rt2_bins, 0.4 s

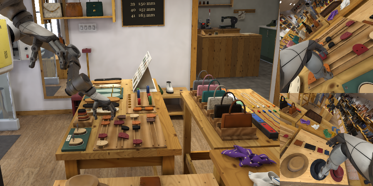R 528 -239 1337, 0 0 -100, 100 0 0, 104, tips 9 -10 133, 25 112 135, 7 113 135, -11 113 131. L 507 297 931, 0 0 -100, -97 -26 0, 72, tips 11 -7 134, 26 -95 135, 7 -95 135, -11 -44 71. Base. Camera 1045 -1108 1521, -22 93 -29, 97 22 -3

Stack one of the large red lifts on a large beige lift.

0 128 128 128 128 128 128 0 128 128 128 128 128 128 128 128 128 128 128 128 172 165 111 128 128 122 78 128 128 128 128 128 128 128 128 128 128 128 129 128 128 128
